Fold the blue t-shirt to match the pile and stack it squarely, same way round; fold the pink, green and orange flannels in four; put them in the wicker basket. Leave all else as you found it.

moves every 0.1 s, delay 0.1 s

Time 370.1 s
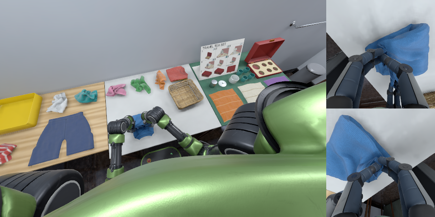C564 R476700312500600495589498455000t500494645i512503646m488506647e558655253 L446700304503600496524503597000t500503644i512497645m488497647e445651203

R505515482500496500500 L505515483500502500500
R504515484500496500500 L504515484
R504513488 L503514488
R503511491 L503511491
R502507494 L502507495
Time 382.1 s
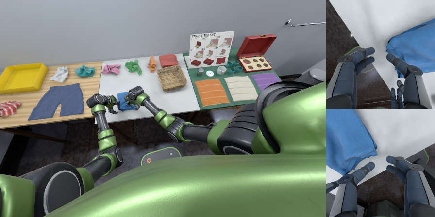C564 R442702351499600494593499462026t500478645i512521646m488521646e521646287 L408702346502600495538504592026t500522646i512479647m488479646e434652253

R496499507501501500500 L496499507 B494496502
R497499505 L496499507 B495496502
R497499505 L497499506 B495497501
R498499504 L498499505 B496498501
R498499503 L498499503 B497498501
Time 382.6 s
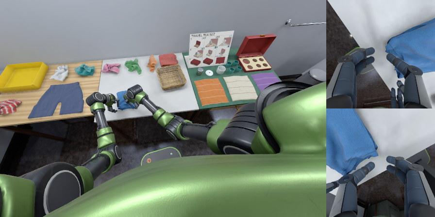C564 R440702353499600495592499462026t500478645i512521646m488521646e519645289 L406702349503600496539503592026t500522646i512479647m488479646e432651256

R499499503 L498499503 B497498501
R499499502
hold
R500499500 L501499500
hold
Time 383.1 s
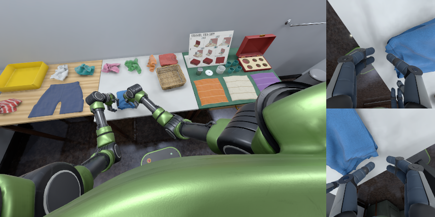C564 R440702355499600495592499461026t500478645i512521646m488521646e518644290 L405702350503600496539503592026t500522646i512479647m488479646e432651257

hold
hold
hold
R501498501501497501500 L501498501501499501500
R501497503503494501500 L501497503502499501500
R501495506504489502500 L501495506503498502500
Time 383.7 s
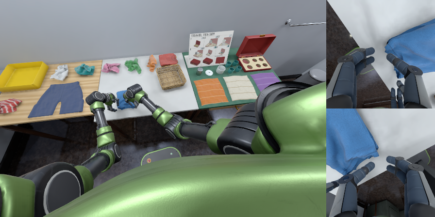C564 R440702355499600496593500464026t500478645i512521646m488521646e519644290 L405702350502600496538502593026t500522646i512479647m488479646e432651257

R500494508506486502500 L501494508504498502500
R500493510506482503500 L501493510505497503500
R500493511507481503500 L501493511506497504500
R501494511507480504500 L501494512506497504500
R500495511508480504500 L501495512506497504500
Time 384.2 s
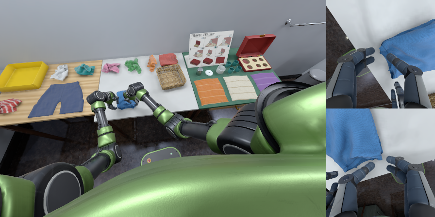C564 R439699359495600505599505488026t500478645i512521646m488521646e519644292 L405699355498600503534497594026t500522646i512479647m488479646e433651256

R500496511508480504500 L502496512506496503500
R500497511508480503500 L502496511507496503500
R501497511508480503500 L502496511507496504500
R501498510508479503500 L502497511506497504500
R501498511508479504500 L502498511506497504500
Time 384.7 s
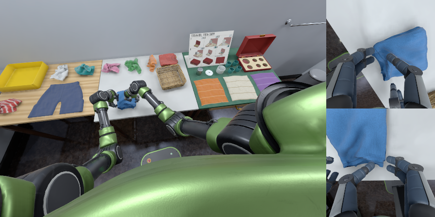C564 R439698364488598514598510518026t500478645i512521646m488521646e520643294 L406698360493599512530490595026t500522646i512479647m488479646e434651256

R501499511507479503500 L502499511506497503500
R500499512508480503500 L502499512506496503500
R500500512508480502500 L503499513506496503500
R500501512509480501500 L503500513506496503500
R500501513509480500500 L503501514506496503500
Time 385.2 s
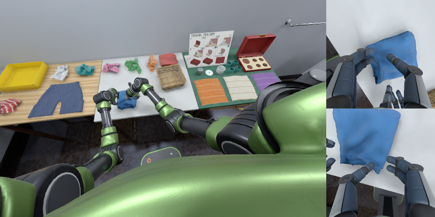C564 R438698370479596520588509547026t500478645i512521646m488521646e519640299 L406698366487597520525484595026t500522646i512479647m488479646e435651256

R500503513510481500500 L503502514506496503500
R500504513510481500500 L504503515506496503500
R500505512510480500500 L504504514506496502500
R500506511510480500500 L504504513506497502500
R500507510510480500500 L504505510505497502500
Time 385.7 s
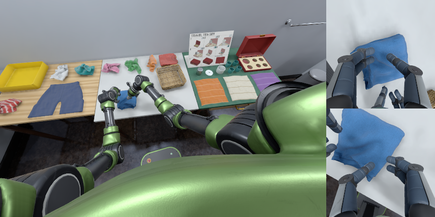C564 R438700376472592527570500571026t500478645i512521646m488521646e517637304 L407700372483595527520477595026t500522646i512479647m488479646e436651257

R500509507509481500500 L503506508505497503500
R501511504508484500500 L502509504505497503500
R501514502506488500500 L501512502504497502500
R501518500 L501518500
R501521500 L501522499
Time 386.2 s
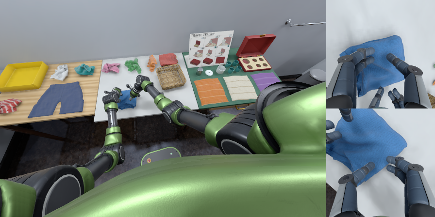C564 R437706378466589530554492584026t500478645i512521646m488521646e515633308 L408704375479592532517472594026t500522646i512479647m488479646e437651256

R501522499500499500500 L501522499
R501519499 L501519499
R501511499 L501512499
hold
Lm500500501
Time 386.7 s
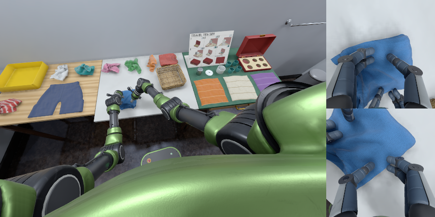C564 R438713378466589530553492585025t500478645i512521646m488521646e513631310 L408712375479592532517471594026t500522646i512479646m488479646e437651257

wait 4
Lm500498500
hold
hold
R501501499t500499501 L500500500
R502502498 L500502500m500498501
R502502498 L501502498
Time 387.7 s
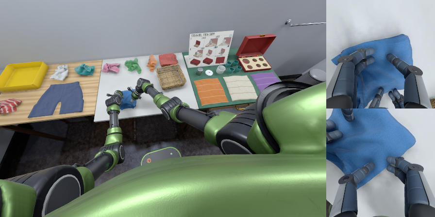C564 R438713378466589530553492585026t500478646i512521646m488521646e513630311 L408712375479592532517471594026t500522646i512479646m488480646e437651257

R502501496 L501501496
R502501493 L502500493
R502500489 L502500491
R502501486 L502500487m500497501
R503500483 L502500483m500496501
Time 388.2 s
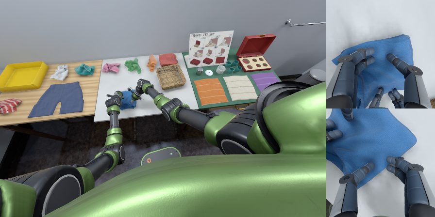C564 R438714376466589530553492584025t500478646i512521646m488521646e515633308 L408712373479592532517471594025t500522646i512479646m488480646e438652255

R503501480 L503500480
R503500478 L503500479
R503501479t500498500 L503500481m500496501
R503500483 L503501484
R502500489 L502500490m500496501
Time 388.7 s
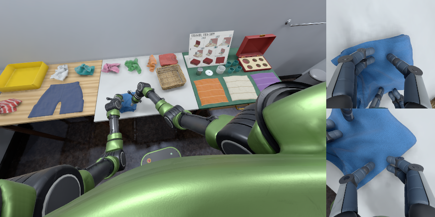C564 R439713369466589530553492584025t500478646i512521646m488521646e518639300 L409712366479592532517471594026t500522646i512479646m488480646e439653248

Lm500496501
hold
Lm500495502
R501500498
hold
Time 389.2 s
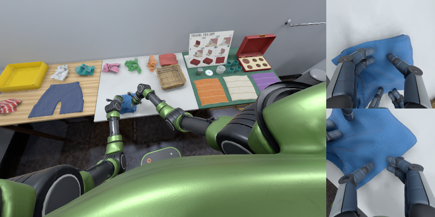C564 R439714367466589530553492584026t500478645i512521646m488521646e519640299 L409712364479592532517471594026t500522646i512479646m488479647e439654246

hold
hold
R501500496 L501501496
R501500493 L501501492
R502500487 L502501487m500495501
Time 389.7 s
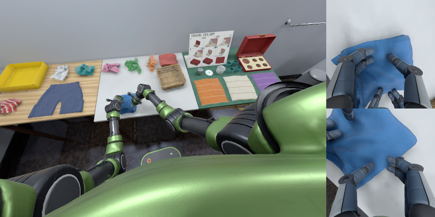C564 R439714366466589529553492585026t500478645i512521646m488521646e519641298 L409712363479592532517471594026t500522646i512479646m488480647e440654245

R503500483 L502500482
R503500480 L503500479
R503500478 L503500478
R503500478 L503501477
R503500477 L503500477
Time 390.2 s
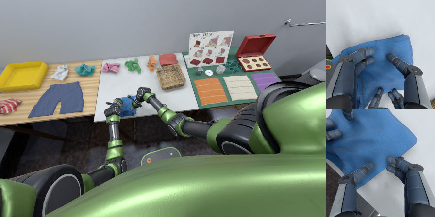C564 R440714359466589529553492585026t500478645i512521646m488521646e523645292 L410712355479592532517471594026t500522646i512479646m488479647e441655238

R503500477 L503500477
R503500477 L504500477
R504499478 L504500478
R504500480 L503501479
R503500483 L503501482
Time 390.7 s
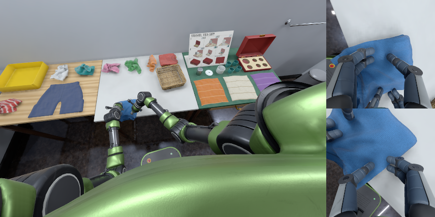C564 R441713350466589530553492584026t500478645i512521646m488521646e527649285 L411712347479592532517471594026t500522646i512479646m488479647e444655230

R502500487 L502500486
R501500492
hold
hold
hold
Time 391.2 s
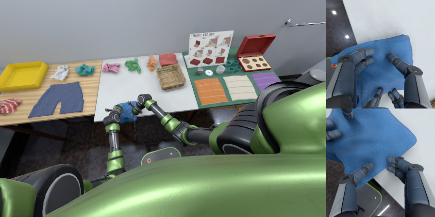C564 R442714346466589529553492585026t500478645i512521646m488521646e528650282 L411712343479592532517472594026t500522646i512479646m488479647e445655227

Lm500496501
hold
hold
Rt500499501
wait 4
R501495499 L501496499
R501490499 L501491499
R500486499 L501486499
R500484500 L500484499
R500484500t500500499 L500484499m500501500
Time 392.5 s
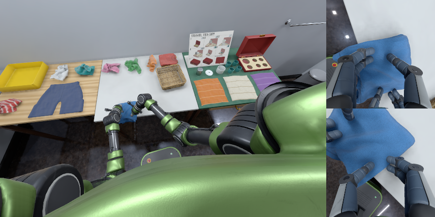C564 R442711346466589529553492585026t500477646i512521646m488521646e529650282 L412709343479592532517472594028t500522646i512479646m488476647e445655226

R501485500 L500485499m500503499
R501489499t500501499
L501494499
Lm500501500
Lm500501500
